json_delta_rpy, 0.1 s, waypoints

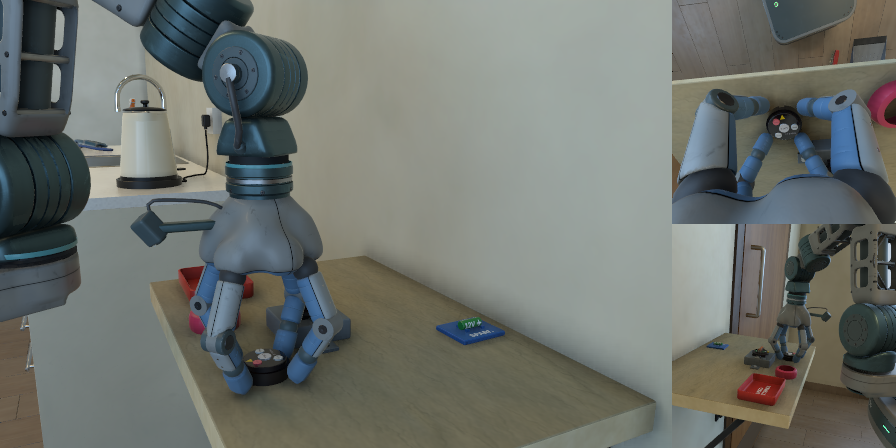R 375 -225 17, 0 0 -100, 89 45 0, 54, tips 0 -38 156, 36 0 156, 0 35 156, -36 0 156. Base. Camera 127 -651 250, 60 77 -21, 79 -62 0

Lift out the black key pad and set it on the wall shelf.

{"arm": {"position": {"x": 0.0, "y": 0.0, "z": 2.0}, "rotation": {"roll": -0.1, "pitch": 0.0, "yaw": 0.1}, "grip": 0.32, "thumb": {"thumb_x": 0.0, "thumb_y": -2.4, "thumb_z": 1.2}, "index": {"index_x": 5.6, "index_y": 0.0, "index_z": 1.9}, "middle": {"middle_x": 0.0, "middle_y": 6.1, "middle_z": 1.9}, "ring": {"ring_x": -5.6, "ring_y": 0.0, "ring_z": 1.9}}, "base": {"forward": -0.1, "left": 0.0, "turn_left": 0.0}}
